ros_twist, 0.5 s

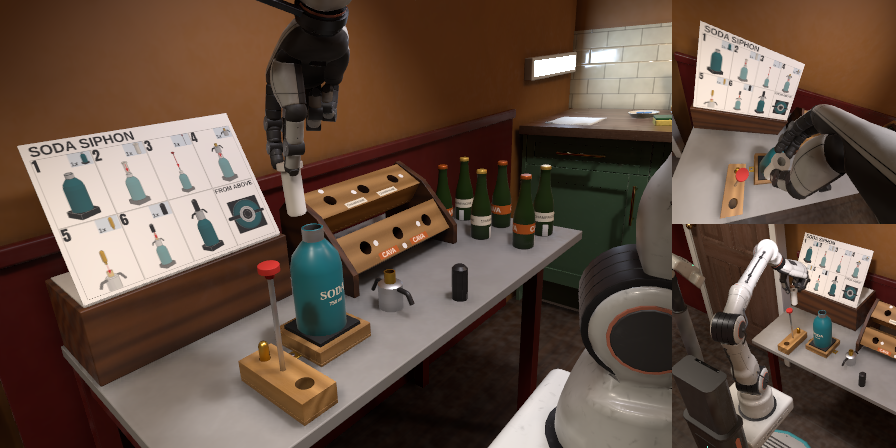R 502 91 1145, 5 12 -99, 86 -51 -2, 29, tips 21 41 177, 34 91 178, 9 92 177, -14 61 80, -31 59 72. Base. Camera -41 544 1278, 67 -67 -32, -72 -69 -8

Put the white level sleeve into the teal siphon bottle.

twist: {linear: {x: 0.048, y: -0.061, z: 0.004}, angular: {x: -0.01, y: 0.00, z: 1.01}}
gripper: {position: 0.014}
thumb: {thumb_x: 0.000, thumb_y: 0.000, thumb_z: 0.000}
index: {index_x: 0.000, index_y: 0.000, index_z: 0.000}
middle: {middle_x: 0.000, middle_y: 0.000, middle_z: 0.000}
ring: {ring_x: 0.000, ring_y: 0.000, ring_z: 0.000}
little: {little_x: 0.000, little_y: 0.000, little_z: 0.000}
cmd_vel: {linear: {x: 0.000, y: 0.000}, angular: {z: 0.000}}
